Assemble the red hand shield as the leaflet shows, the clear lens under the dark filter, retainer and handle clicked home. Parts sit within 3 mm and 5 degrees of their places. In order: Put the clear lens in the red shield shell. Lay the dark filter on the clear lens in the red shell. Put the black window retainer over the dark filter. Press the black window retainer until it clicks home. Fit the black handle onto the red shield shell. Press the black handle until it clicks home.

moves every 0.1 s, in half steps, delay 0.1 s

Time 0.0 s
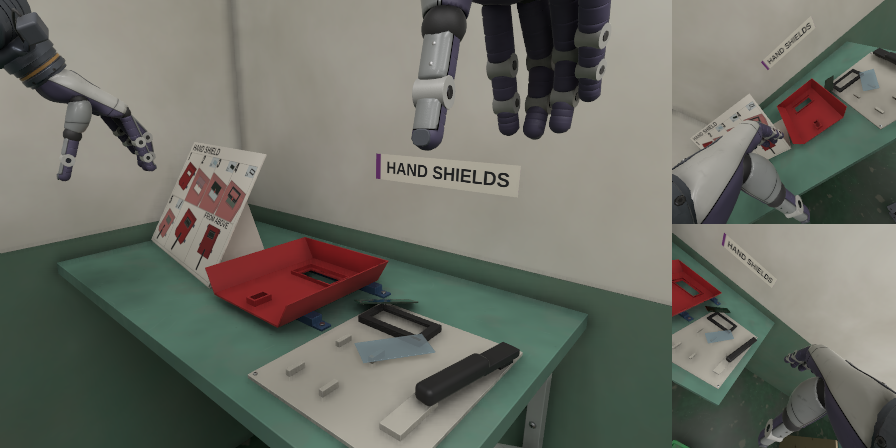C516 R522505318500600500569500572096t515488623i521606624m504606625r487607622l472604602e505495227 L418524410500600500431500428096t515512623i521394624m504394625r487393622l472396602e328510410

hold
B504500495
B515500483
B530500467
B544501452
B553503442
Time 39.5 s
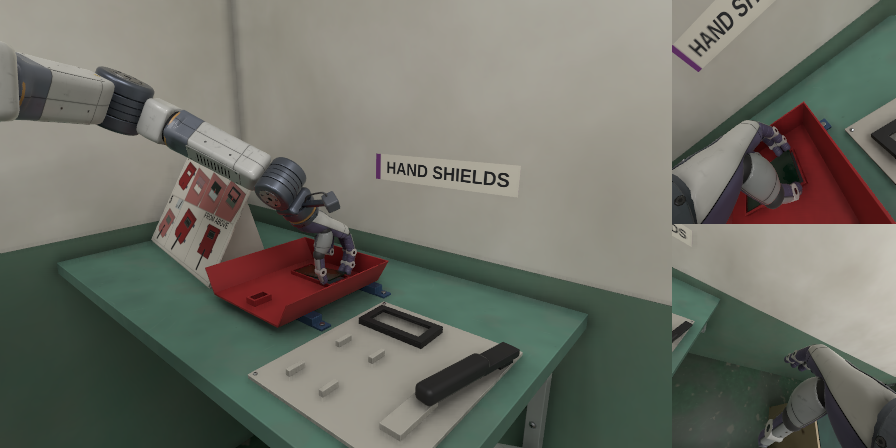C516 R559505295500600500590500544096t515488623i521606624m504606625r487607622l472604602e511495216 L500584454505600499432502427048t516486625i524424625m506423626r490457556l478458551e406500451

Lt500505500i500495500m500495500
Li500494500m500494500r500502503l501502502
Lt499502500i500496500m500496500r500503504l500501503
Lt499500500r500502506l500502506
Lt499499500l500501504
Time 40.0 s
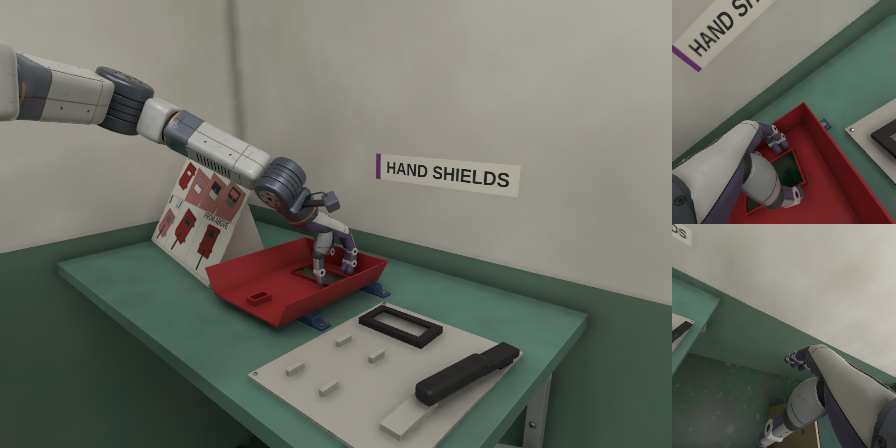C516 R559505295500600500590500544096t515488623i521606624m504606625r487607622l472604602e511495216 L500584454505600499432502427059t516491625i524417625m507416626r490460560l478459554e406500451

Ll500500502
Lr500500502l501500502
Lr500500502
Lr500500502l500500502
Lr500500502
L500486500t500509500i500491500m500491500l500500501
L501462498
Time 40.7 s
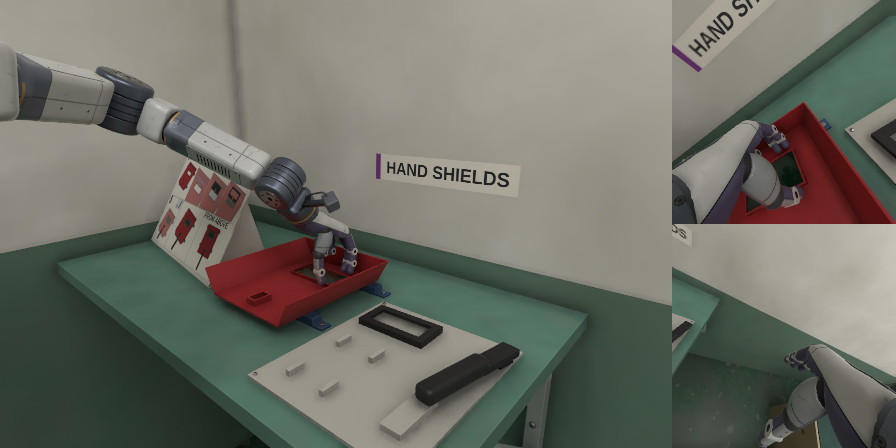C516 R559505295500600500590500544096t515488623i521606624m504606625r487607622l472604602e511495216 L500584454505600499432502427059t515490625i524416625m507416626r490460566l478460559e406500451

L512442482
L530438450501500503500e528472497
L549452422e563478488
L561474406502500504500
L564494398
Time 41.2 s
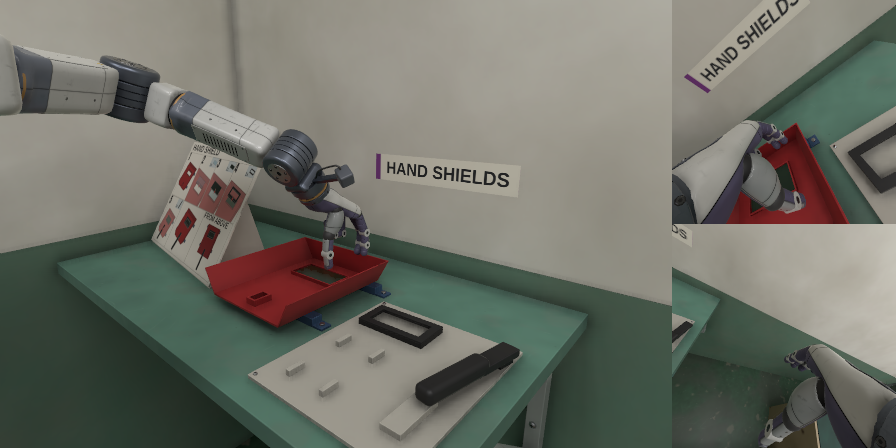C516 R559505295500600500590500544096t515488623i521606624m504606625r487607622l472604602e511495216 L506571443504600499432502427076t515499625i524408625m507408626r490460566l478461559e411495450

L565504397503500502500e597512465
L563514400e599510457
L561526403503500502500
L547540424
L529556452
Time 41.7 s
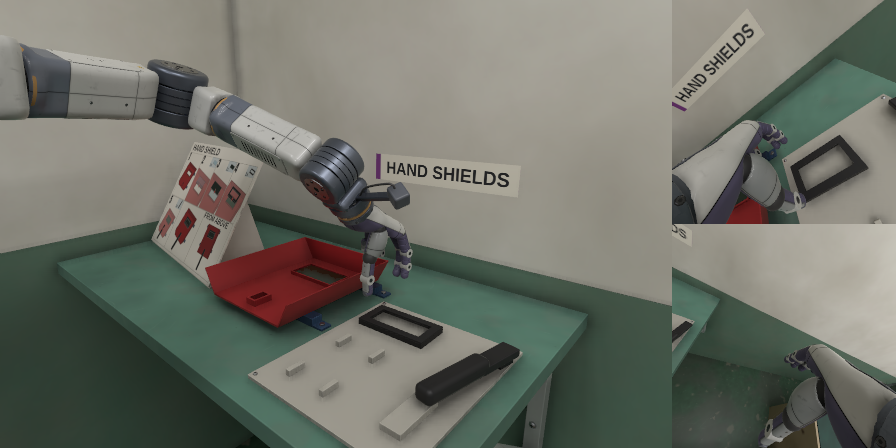C516 R559505295500600500590500544096t515488623i521606624m504606625r487607622l472604602e511496216 L522574418502600501432502427076t515499625i524408625m507408626r490460566l478461559e434498441

L511550483
L501528498
hold
hold
hold
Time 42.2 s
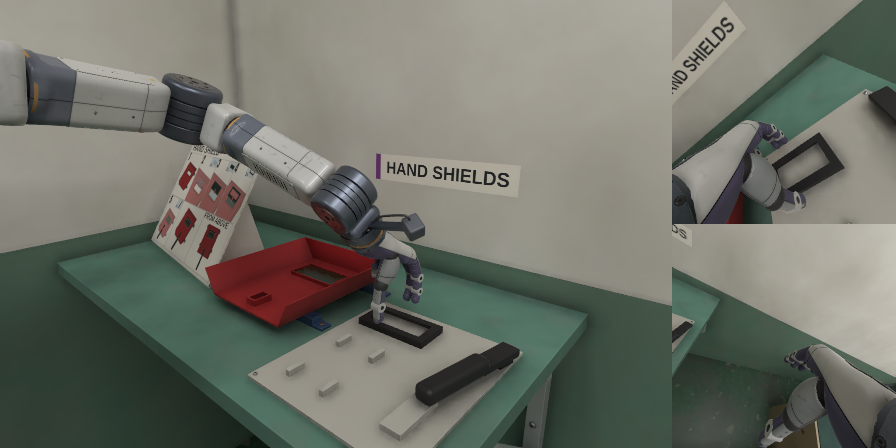C516 R559505296500600500590500544096t515488623i521606624m504606625r487607622l472604602e511496216 L525582415501600502432502427076t515499625i524408625m507408626r490460566l478461559e441504437

hold
hold
L500510500499500502500
L500522500
L500526500
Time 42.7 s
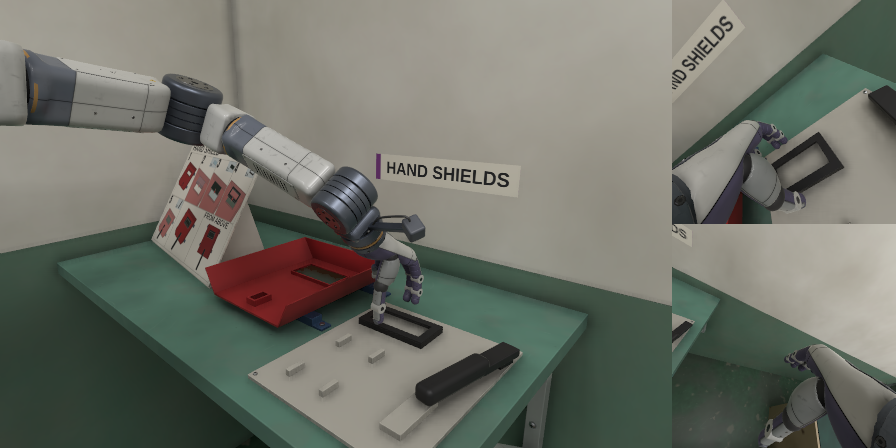C516 R559505295500600500590500544096t515488623i521606624m504606625r487607622l472604602e511496216 L525583414501600501432501427076t515499625i524408625m507408626r490460566l478461559e441504437

L502524501e503508495
L500520500e506504494
L500516500
L500510500
hold
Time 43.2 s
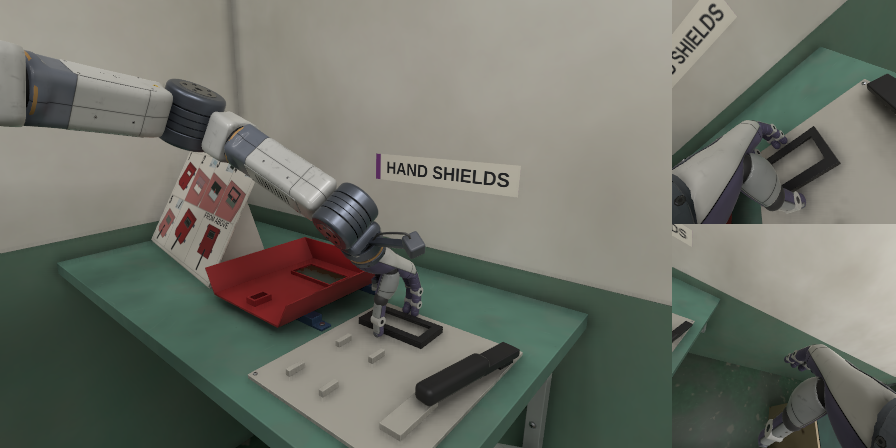C516 R559505295500600500590500544096t515488623i521606624m504606625r487607622l472604602e511496216 L525589415501600501432501427076t515499625i524408625m507408626r490460566l478461559e442506435

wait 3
Lt500495500i500506500m500505500
Lt500489500i500512500m500512500
Lt500489500i500511500m500512500
Lt500491500i500505500m500505500
Lt500497500i500501500m500501499
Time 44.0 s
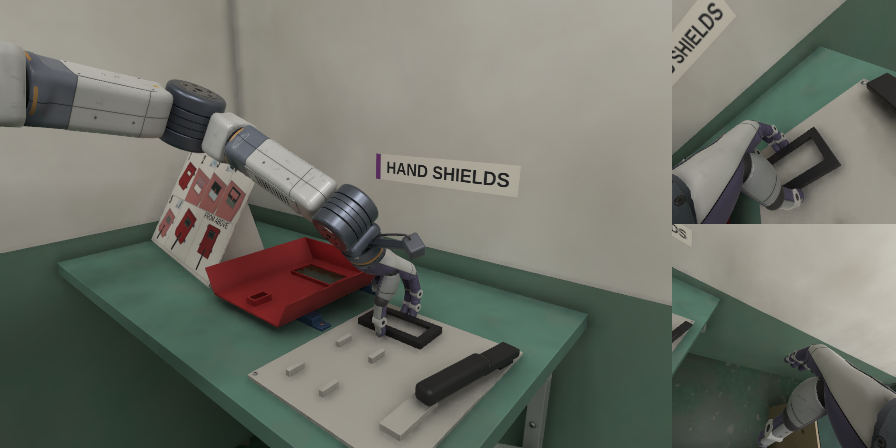C516 R559505295500600500590500544096t515488623i521606624m504606625r487607622l472604602e511496216 L525589415501600501432501427062t515493625i524416625m507416626r490460566l478461559e442507435

Lt500490500i499504500m500504499r500500498l501500498
Lt501484499i499508499m500508498r500500497
Lt501482499r500500497l501500497
L500498500t501482498i499510499m499509498r500500497
L500488500r500500497l500500498
L499472502r500500497l500500498
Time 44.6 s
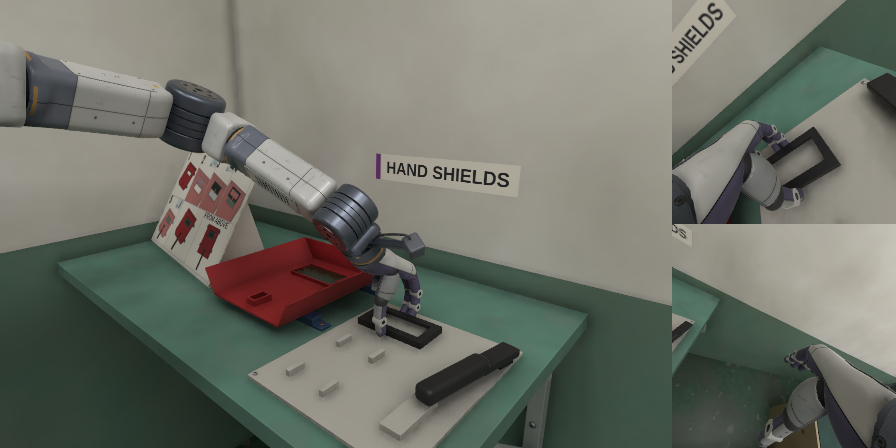C516 R559505295500600500590500544096t515488623i521606624m504606625r487607622l472604602e511496216 L525589415501600501432501427061t515492624i523417625m506417625r490460562l479460556e442507435

L496444507r500500497l500500498
L489422517
L471422541r500499497l500499498e453450536
L452438567e431458543
L440460585e416470545
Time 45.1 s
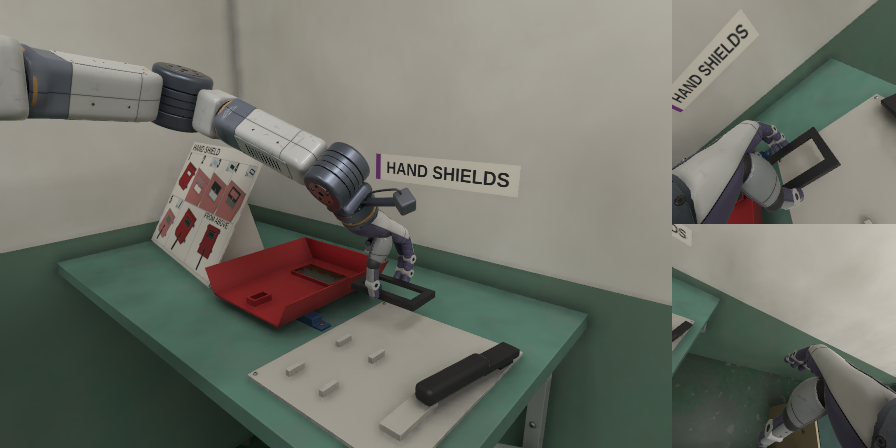C516 R559505295500600500590500544096t515488623i521606624m504606625r487607622l472604602e511496216 L521573420501600501432502427061t515492624i523417625m506417625r491460558l479460553e437499440

L435478592497502501500t500482499r499499499l500499499e409480541
L433492595e405486536
L432498594e407490530
L434502593i500509500m500508499r500498499l500499499
L435506592
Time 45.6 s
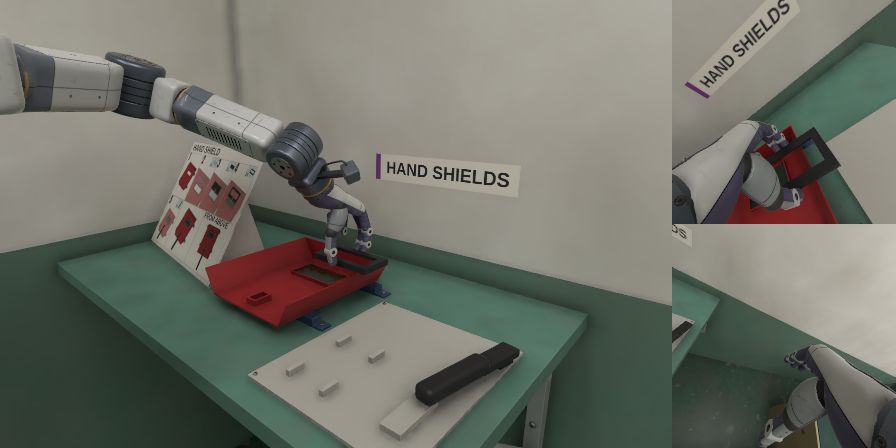C516 R559505295500600500590500544096t515488623i521606624m504606625r487607622l472604602e511496216 L504569443501600500431501427061t515493624i523417625m506417625r490458557l478458552e414494450

L435518592
L441532583
L458546556500502500500e463510502
L480550527e493510500
L496536507
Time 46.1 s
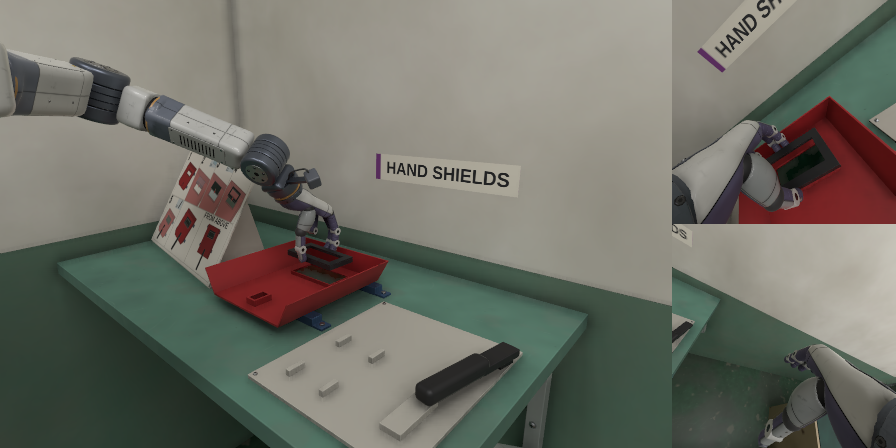C516 R558505296500600500590500544096t515488623i521606624m504606625r487607622l472604602e511496216 L491576462501600500431500428061t515492624i524417626m506417625r490457556l478458551e396496452

hold
hold
hold
hold
hold
